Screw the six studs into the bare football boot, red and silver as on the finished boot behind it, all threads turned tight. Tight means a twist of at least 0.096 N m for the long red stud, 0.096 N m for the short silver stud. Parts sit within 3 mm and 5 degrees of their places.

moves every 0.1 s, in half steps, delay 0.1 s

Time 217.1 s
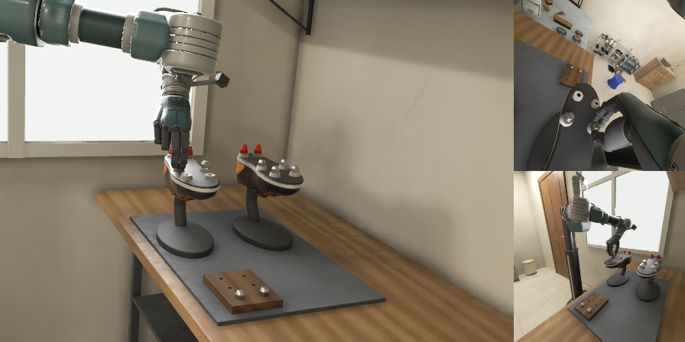C514 R468583580500600501504501400010t514533624i524560626m506557625r490542556l478542551e475518529

R498500498500592502500e505432495
R498500498500576502500
R500498498502560500500
R500498498502540502500
hold
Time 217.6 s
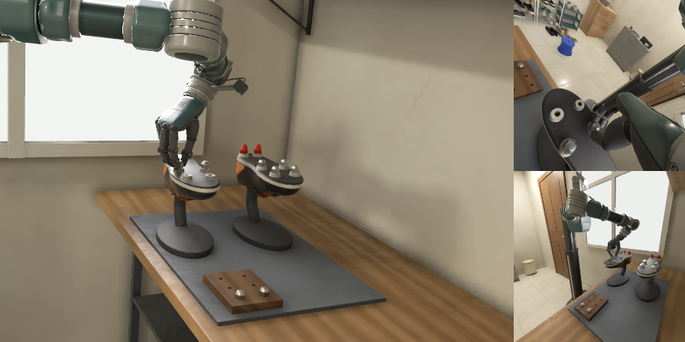C514 R468583580500600500436501424010t514533624i524559626m506557625r490542556l478542551e476511526

R498500498500506500500
R498500498500502500500
hold
Rt506518494i498491497m500496498r500501500
R498498498502506500500t507527490i498487495m499492496l500499501
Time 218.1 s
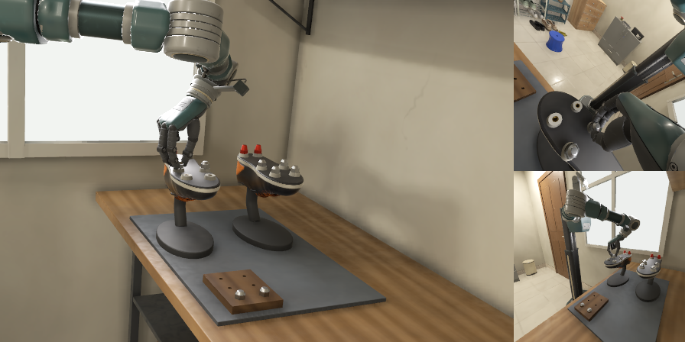C514 R468583580500600500430500429010t514533624i524559626m506557625r490542556l478542551e476512525

R498498498502514500500t507530487i497485494m499491495
R498498498500530502500
R498500498500546502500t507529488
R498500498502562500500l500501499
R498498498502572500500
